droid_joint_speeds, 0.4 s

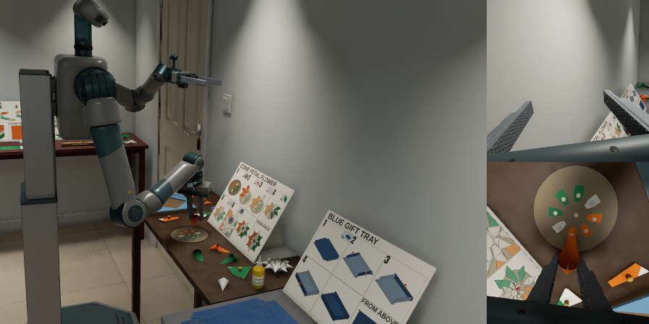R joints 8 11 -22 116 -160 106 157, 476 -125 51, 15 17 -97, -79 62 -1, 35. L joints 59 47 -45 139 41 -47 -136, 585 60 593, 66 -75 -7, -75 -66 3, 128. Torso joints 832. Camera -122 -1799 758, 42 87 -25, 91 -41 7

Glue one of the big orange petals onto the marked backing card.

[-0.02, 0.01, 0.00, -0.03, 0.00, -0.05, -0.01, 0.76, 0.00, 0.00, 0.00, 0.00, 0.00, 0.00, 0.00, 0.00, 0.000]
